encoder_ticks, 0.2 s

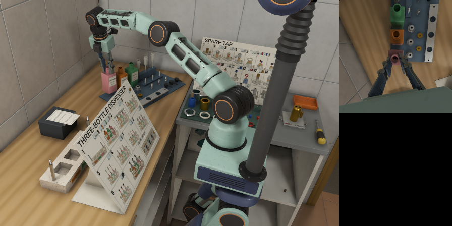R joints 26 61 16 39 -29 78 -99, 666 -303 1019, -1 -24 -97, -100 7 -1, 25. Torso joints 391. Base. Camera -11 902 1722, 23 -79 -57, -95 -32 7
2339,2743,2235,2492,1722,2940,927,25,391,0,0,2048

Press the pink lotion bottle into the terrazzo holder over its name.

2338,2742,2235,2489,1722,2944,926,17,391,0,0,2048
